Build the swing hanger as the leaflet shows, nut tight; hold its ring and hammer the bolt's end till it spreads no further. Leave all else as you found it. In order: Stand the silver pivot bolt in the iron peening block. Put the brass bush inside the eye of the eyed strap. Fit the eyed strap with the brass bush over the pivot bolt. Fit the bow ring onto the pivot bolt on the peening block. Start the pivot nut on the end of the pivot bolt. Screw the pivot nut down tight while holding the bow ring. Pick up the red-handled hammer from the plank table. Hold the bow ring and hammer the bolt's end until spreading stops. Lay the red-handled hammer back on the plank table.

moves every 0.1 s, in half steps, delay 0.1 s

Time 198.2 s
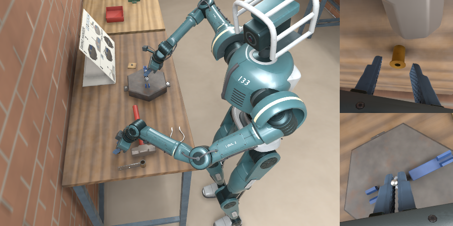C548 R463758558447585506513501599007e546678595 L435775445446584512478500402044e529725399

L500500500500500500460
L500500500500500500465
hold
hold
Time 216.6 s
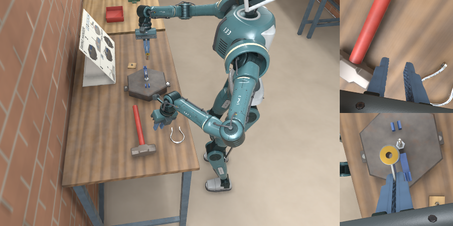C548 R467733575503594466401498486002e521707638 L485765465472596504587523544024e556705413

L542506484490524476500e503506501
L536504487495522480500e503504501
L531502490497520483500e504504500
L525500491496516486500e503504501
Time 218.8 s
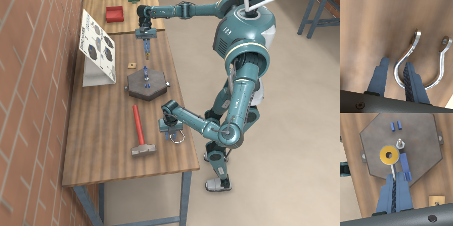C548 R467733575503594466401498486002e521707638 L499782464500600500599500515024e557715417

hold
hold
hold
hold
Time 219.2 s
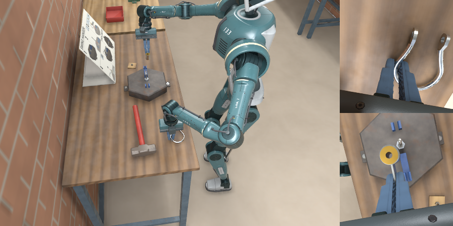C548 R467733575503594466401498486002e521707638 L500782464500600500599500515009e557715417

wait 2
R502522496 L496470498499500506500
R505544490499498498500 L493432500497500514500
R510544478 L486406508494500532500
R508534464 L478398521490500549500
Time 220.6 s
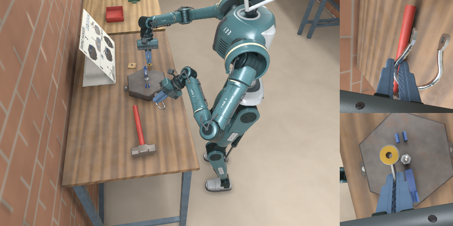C548 R469743565504594465401499485002e520712634 L478748499423562483562578508009e542730435

L453456598489500554500
L453456598489500554500e453516591
L455456598491500553500e454506590
L459458596491502550500e461500588
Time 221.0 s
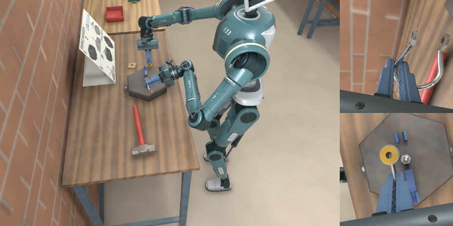C548 R469743565504594465401499485002e520712634 L467738521405524479525597500009e531737456

L470472587492502536500e472498581
L478488575494500520500e482498573
L485500563498500508500
L491506553
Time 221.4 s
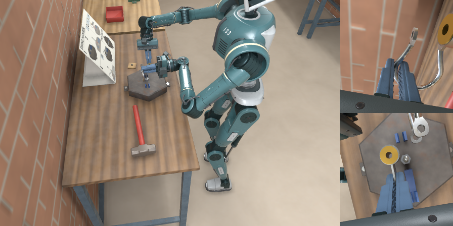C548 R469743565504594465401499485002e520712634 L461733539402500479501600495009e524737475

L496506531500502500500
L499502510
hold
hold
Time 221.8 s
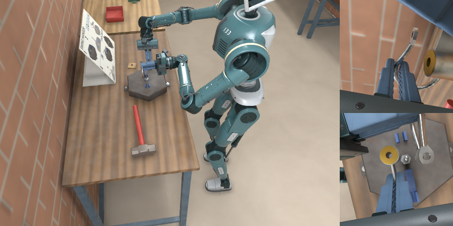C548 R469743565504594465401499485002e520712634 L460734545402500480501600495009e524737482

hold
hold
L499500498
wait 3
R494504501502500499500 L506512499
R487508501 L513520499
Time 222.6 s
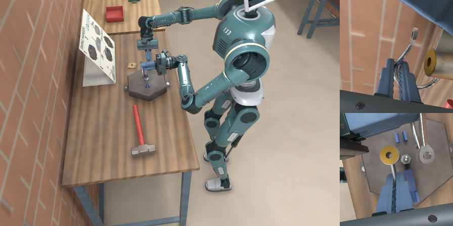C548 R469743565504594466401499485002e520712634 L460734545402500480501600495009e524737482

R484506501 L516516499
R483502503 L516506499
R482502504 L518502498
R482500504 L518502498
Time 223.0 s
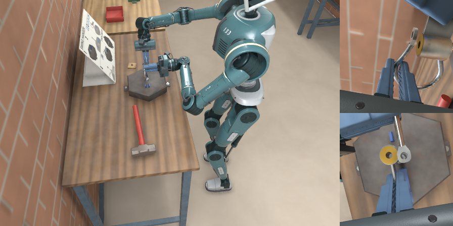C548 R465745565505594466401500485002e519712632 L464737544402500480501600495009e526739481

R489500502
hold
R500500500
hold
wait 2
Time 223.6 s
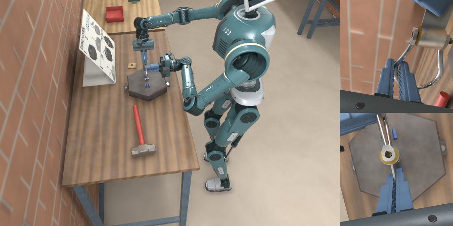C548 R463745566505594466401500485002e518711631 L465738544402500479501600495009e527740481

R500500500 L501500502
R500504500 L501502502
R500508500 L501508502
R501512502 L500514500
R501514502 L500516500
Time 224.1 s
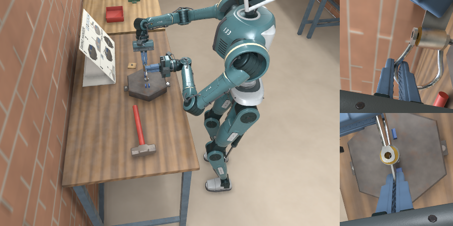C548 R463746566505594466401500485002e518711631 L465739545402500479501600495009e527740481

R500514500 L502514499
L502508499
L500502500
hold
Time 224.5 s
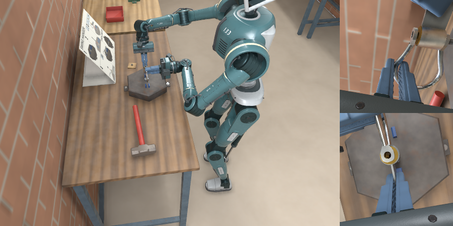C548 R463749566505594466401500485002e519713631 L465741544402500479501600495009e528741481

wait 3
L500498500
hold
hold
R501512502 L500510500
R501522502 L500522500
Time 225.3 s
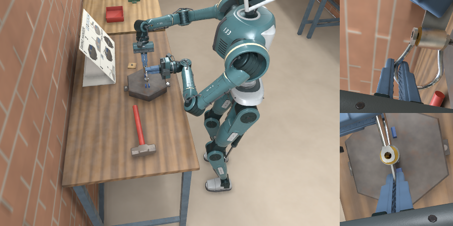C548 R463749566505594466401500485002e519713631 L465741545402500479501600495009e528741481

R501528502 L501528502
R500526500 L501526502
R500524500 L501524502e501500502
R500520500 L500520500
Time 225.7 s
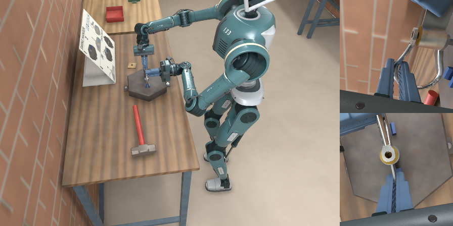C548 R463754566505594466401500486002e520715631 L465747545402500479501600495009e529742482

L500510500
R502502499
hold
R500500500 L500500500
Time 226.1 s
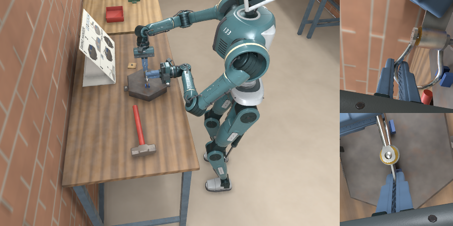C548 R463757566505594466401500486002e520716631 L465749545402500479501600495009e529742482

hold
R500504500 L500504500
R500508500 L502510499
R500510500 L502512499
R500510500 L500510500
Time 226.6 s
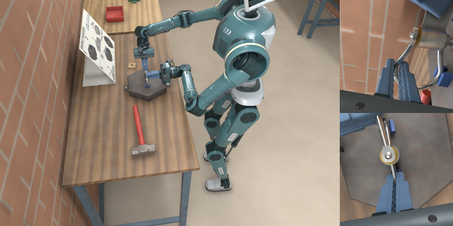C548 R463758566505594466401500486002e520716630 L465750545402500479501600495009e530742482

hold
L500502500
hold
hold
R500500500500500500518
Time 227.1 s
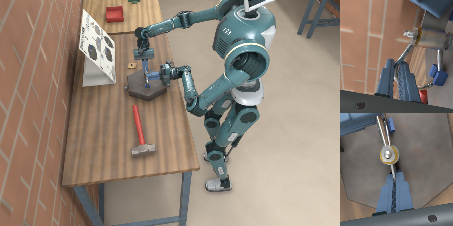C548 R463759566505594466401500486002e520716630 L465752545402500479501600495009e530743482

hold
hold
hold
R501496502
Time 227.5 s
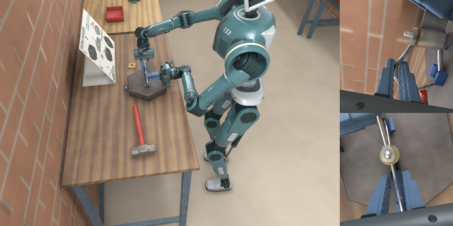C548 R463759566504594466401500486020e520716630 L465752545402500479501600495009e530743482

R497474511
R490454525501496502506
R478462540505478508500
R467482549508460514500
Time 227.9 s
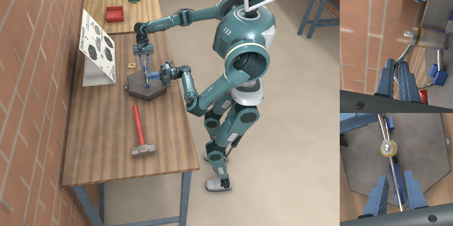C548 R462753569504594467402498482026e520714632 L465752545402500479501600495009e530743482

R458494557512450516500
R455498561512446516500
R457502560512446516500
R459510559513446513500
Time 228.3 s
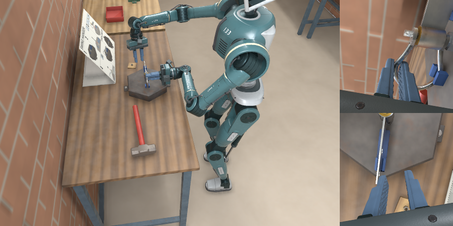C548 R452752582503597476416490446026e517708632 L465752545402500479501600495009e530743482

R459520556514446510500
R462528552514444510500
R465538550514444510500
R469546548512444509500
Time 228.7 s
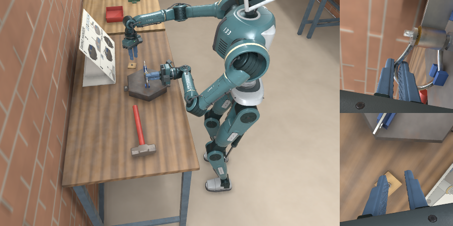C548 R443756594502599487446490416026e513703628 L465752545402500479501600495009e530743482

R470548547513446506500
R473546543513450506500
R478536533509460504500
R486526523507472503500
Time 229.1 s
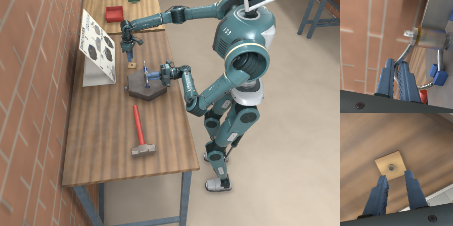C548 R437767604501600497482497402026e511703620 L465752545402500479501600495009e530743482

R493514511504484502500
hold
hold
hold
hold
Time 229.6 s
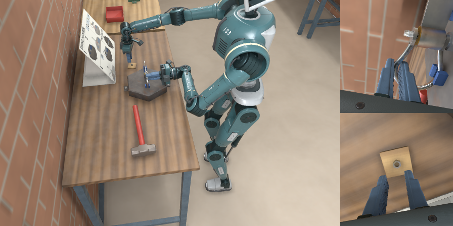C548 R435769606500600499492499400026e509703617 L465752545402500479501600495009e530743482

hold
R499500498
hold
hold
hold
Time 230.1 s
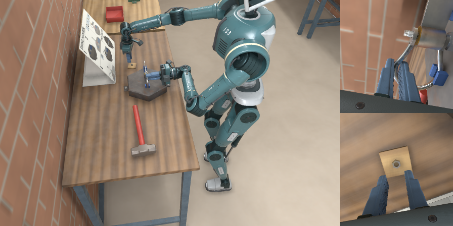C548 R435769606500600499492499400026e509703616 L465752545402500479501600495009e530743482

R510516496500500500497
R517532494
R516538495
R505530497
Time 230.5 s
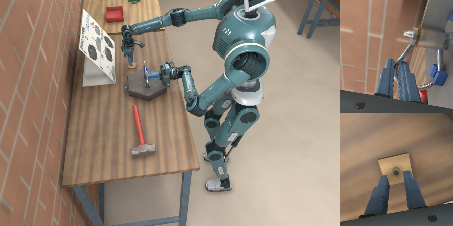C548 R437774605500600499492499400023e511705618 L465752545402500479501600495009e530743482

R502518499
hold
R500500500
R500500500500500500477
hold
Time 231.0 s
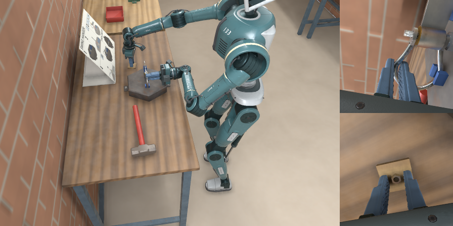C548 R438777605500600499492499400023e511707617 L465752545402500479501600495009e530743482

hold
hold
hold
hold
R501468497500498500500
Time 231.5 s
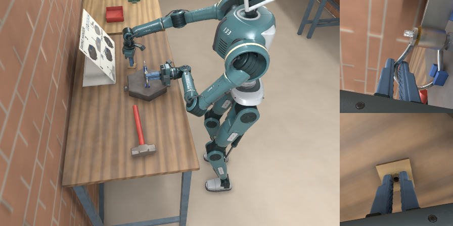C548 R438777605500600499492499400012e511707617 L465752545402500479501600495009e530743482

R500434493500494500500
R503406486500486500500
R509394476500480500500e503470531
R517396459500476500500
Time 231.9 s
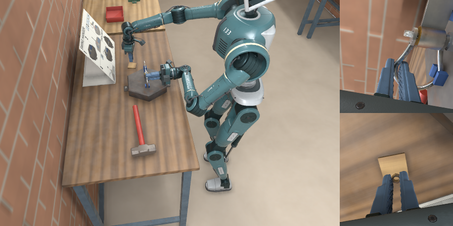C548 R438765603499600499498499400012e511703623 L465752545402500479501600495009e530743482

R525410442499476498500
R535440420499476498500
R540472402499476498500
R545494394500476500500
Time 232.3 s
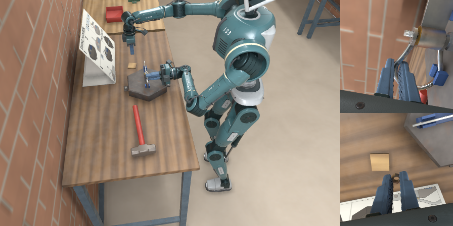C548 R444745591499600499516499401012e511698626 L465752545402500479501600495009e530743482

R546502392500476500500
R547506393499478498500
R542504401499480498500
R532504423500484500500
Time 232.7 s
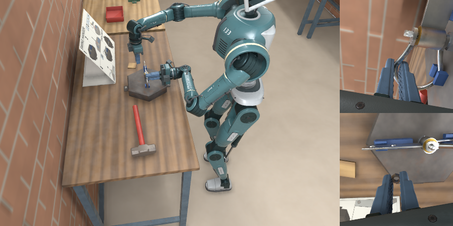C548 R455745567500600500533500406012e509699619 L465752545402500479501600495009e530743482

R522502449498490501500
R512500474
R505500492
hold
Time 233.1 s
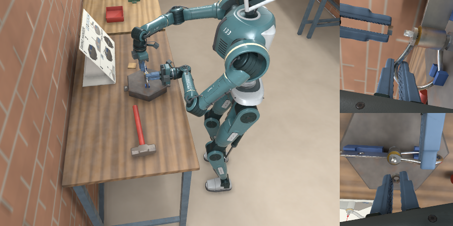C548 R460746555499600499541500409012e508700614 L465752545402500479501600495009e530743482

hold
R514506508
R525510513501500497500
R522514512
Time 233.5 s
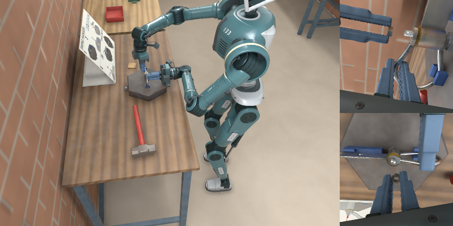C548 R461746556499600499541499409012e508701615 L465752545402500479501600495009e530743482

R513516506
R506510501
hold
hold
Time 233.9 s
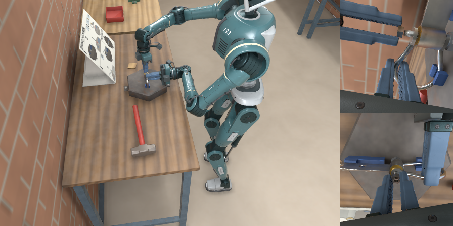C548 R465749557501600499541499409012e510702618 L465752545402500479501600495009e530743482

R500504500
R500508500
R500510500
R500510500
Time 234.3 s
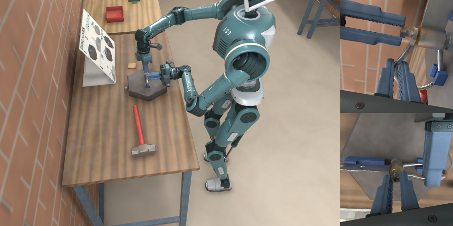C548 R465750558501600499541499409012e510703618 L465752545402500479501600495009e530743482

hold
hold
R500502500500544500500e503514498
R500502500500590500500
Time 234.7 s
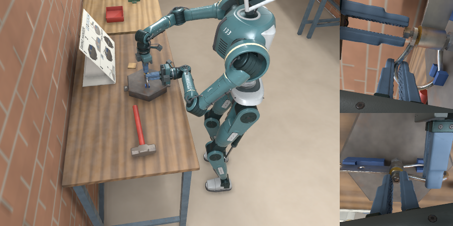C548 R465751557501600499537499407012e510703618 L465752545402500479501600495009e530743482

R500502500500608500500
R500502500502608499500
R500502500502606499500
R500502500500608500500e507522493
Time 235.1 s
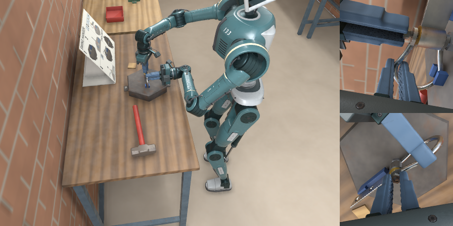C548 R465751557501600499459500409012e511707617 L465752545402500479501600495009e530743482

R500502500500608500500
R500502500502606499500
R500502500502608499500
R500502500500608500500e502506499
